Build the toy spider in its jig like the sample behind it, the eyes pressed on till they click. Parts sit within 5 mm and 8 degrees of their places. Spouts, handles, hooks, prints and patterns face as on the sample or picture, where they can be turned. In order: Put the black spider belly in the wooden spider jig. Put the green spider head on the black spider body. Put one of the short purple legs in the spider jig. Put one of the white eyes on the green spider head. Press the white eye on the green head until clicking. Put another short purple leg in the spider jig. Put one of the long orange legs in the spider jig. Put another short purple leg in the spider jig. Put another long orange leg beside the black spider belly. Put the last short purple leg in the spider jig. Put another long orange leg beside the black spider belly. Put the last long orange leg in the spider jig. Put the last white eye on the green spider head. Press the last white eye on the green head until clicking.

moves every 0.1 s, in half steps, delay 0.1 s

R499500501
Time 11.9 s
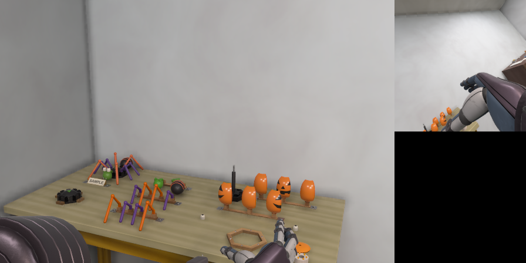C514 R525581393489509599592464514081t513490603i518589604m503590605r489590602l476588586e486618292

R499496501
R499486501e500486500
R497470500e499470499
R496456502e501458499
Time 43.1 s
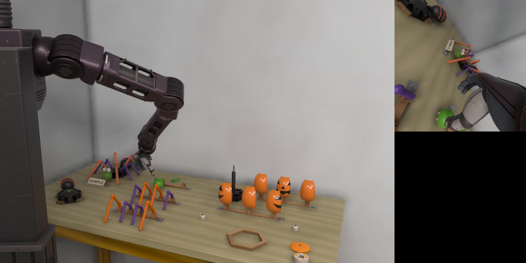C514 R454633617530593522433504574058t513504604i520575605m505575605r492534555l482533550e480546547

R520524510507504493500
R507516504504502496500
hold
hold
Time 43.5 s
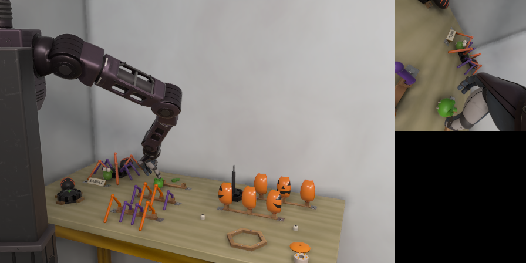C514 R459637619535590525435504576058t513504604i520575605m505575605r492534555l482533550e478551546

R499498499
R500500500
R501506501
R503514505
R506522505500502500500
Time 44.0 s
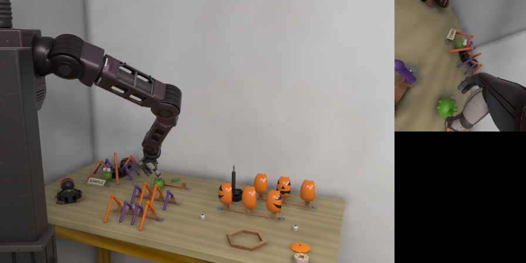C514 R459638619535590525435504576058t513504604i520575605m505575605r492534555l482533550e478551546

R509528508
R509530508
R507526507
R507520504
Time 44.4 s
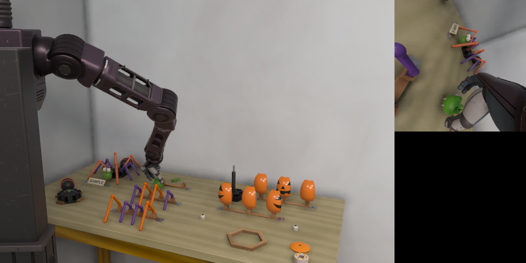C514 R461644621535590525436504577058t513504604i520575605m505575605r492534555l482533550e475555548

R504514501
R501508501
hold
hold
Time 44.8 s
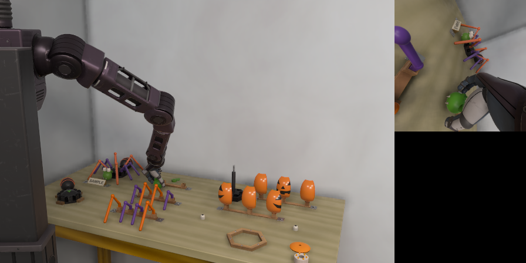C514 R463647622535590525436504577058t513504604i520575605m505575605r492534555l482533550e472557549

hold
Rt500506500i500494500m500495500
hold
Rt500506500m500495500
Rt500505500i500495500m500495500
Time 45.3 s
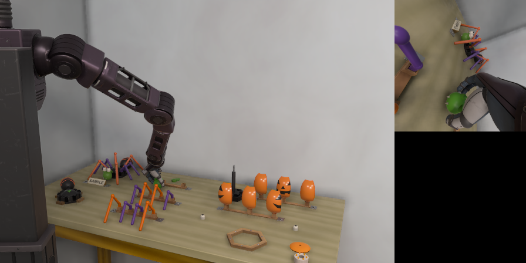C514 R462647622535590525436504577049t513509604i520570605m505571605r492534555l482533550e472558549

Rt500505500i500495500m500495500
Ri500495500m500495500
Rt500504500i500495500m500495500
Rt500504500i500495500m500495500
